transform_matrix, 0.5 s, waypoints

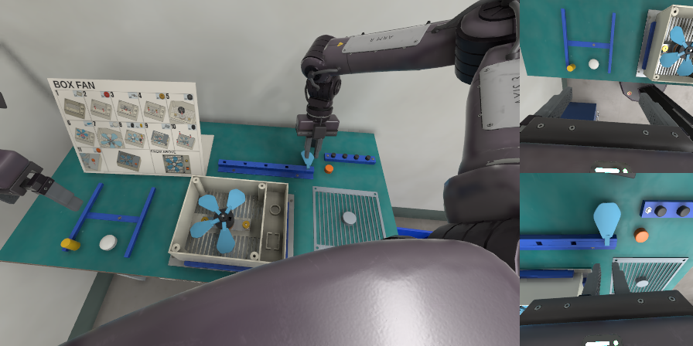R 465 -307 101, -32 11 -94, -32 -95 0, 18. L 400 286 299, 1 0 -100, -42 -91 0, 110. Base. Camera 121 -23 650, 50 -17 -85, -32 -95 0
right matrix: 0.893 -0.317 -0.320 0.465 -0.297 -0.948 0.110 -0.307 -0.338 -0.003 -0.941 0.101; gripper: 0.018
left matrix: 0.906 -0.424 0.005 0.400 -0.424 -0.906 -0.005 0.286 0.007 0.002 -1.000 0.299; gripper: 0.110
base: 0.000 0.000 0.000

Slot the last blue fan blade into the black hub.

right matrix: 0.865 -0.400 -0.303 0.469 -0.377 -0.916 0.133 -0.315 -0.331 -0.001 -0.944 0.063; gripper: 0.021
left matrix: 0.906 -0.424 0.004 0.400 -0.424 -0.906 -0.005 0.286 0.006 0.003 -1.000 0.298
